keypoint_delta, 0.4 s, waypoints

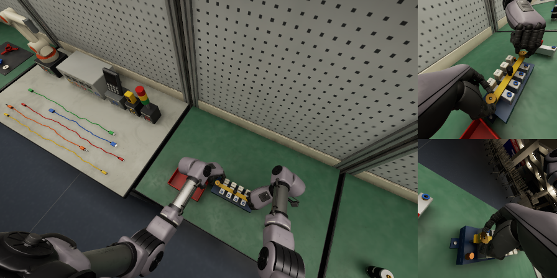R 206 899 121, -18 97 18, -84 -6 -54, 12, tips 15 27 124, 22 64 126, 5 43 74, -11 40 66, -27 37 59. L 40 898 210, 10 95 -29, -86 -6 -50, 11, tips 15 -28 124, 22 -66 125, 5 -43 74, -11 -40 66, -27 -38 59. Base. Camera 1806, 0 90 44, 100 0 0

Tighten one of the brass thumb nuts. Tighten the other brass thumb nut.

R494499501502501490521503508t501515496i499484494m500500497r500500497l500500497 L507502498499502511482501495t501489497i499510497m500500497r500500497l500500498 B500500500
